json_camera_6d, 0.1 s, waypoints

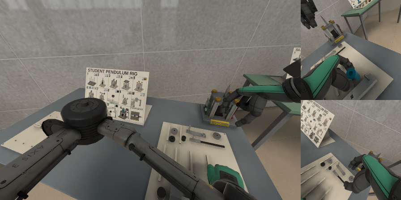R 268 52 329, -24 82 52, -7 -55 83, 45, tips 15 17 124, 23 77 125, 6 77 125, -10 40 66, -21 39 60. L 220 281 293, 17 86 48, -52 50 -70, 26, tips 15 -25 124, 24 -67 125, 7 -67 125, -9 -40 61, -20 -39 55. Base. Head 6 21. Camera 1209, -3 -82 -57
{"right": {"position": [0.268, 0.052, 0.329], "rotation": [-0.967, -0.163, -0.193, -0.073, -0.552, 0.830], "gripper": 0.045, "thumb": [0.015, 0.017, 0.124], "index": [0.023, 0.077, 0.125], "middle": [0.006, 0.077, 0.125], "ring": [-0.010, 0.040, 0.066], "little": [-0.021, 0.039, 0.060]}, "left": {"position": [0.220, 0.281, 0.293], "rotation": [0.837, 0.130, -0.531, -0.519, 0.495, -0.697], "gripper": 0.026, "thumb": [0.015, -0.025, 0.124], "index": [0.024, -0.067, 0.125], "middle": [0.007, -0.067, 0.125], "ring": [-0.009, -0.040, 0.061], "little": [-0.020, -0.039, 0.055]}, "base": [0.000, 0.000, 0.000], "head": [0.107, 0.362]}

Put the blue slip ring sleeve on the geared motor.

{"right": {"position": [0.267, 0.053, 0.329], "rotation": [-0.970, -0.156, -0.186, -0.071, -0.550, 0.832], "gripper": 0.045, "thumb": [0.015, 0.017, 0.124], "index": [0.023, 0.077, 0.125], "middle": [0.006, 0.076, 0.125], "ring": [-0.010, 0.040, 0.067], "little": [-0.021, 0.039, 0.059]}, "left": {"position": [0.220, 0.281, 0.293], "rotation": [0.840, 0.124, -0.528, -0.511, 0.508, -0.694], "gripper": 0.013, "thumb": [0.016, -0.041, 0.119], "index": [0.022, -0.057, 0.123], "middle": [0.006, -0.058, 0.122], "ring": [-0.009, -0.040, 0.058], "little": [-0.020, -0.039, 0.053]}, "base": [0.000, 0.000, 0.001], "head": [0.107, 0.362]}
